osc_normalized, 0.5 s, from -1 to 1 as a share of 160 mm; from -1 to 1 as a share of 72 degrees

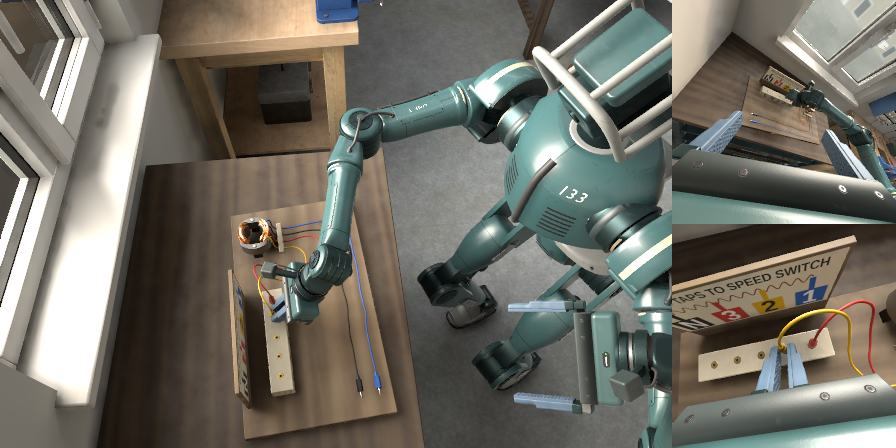R 659 -91 80, 54 -19 -82, -32 -95 0, 10. L 401 249 361, 64 -59 -48, -42 -80 43, 110. Base. Camera 702 343 1062, -21 -49 -85, -88 47 -5

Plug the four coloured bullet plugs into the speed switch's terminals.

[-0.007, -0.003, -0.029, 0.000, 0.000, 0.000, 0.99, 0.000, 0.000, 0.000, 0.000, 0.000, 0.000, -1.00, 0.000, 0.000, 0.000]
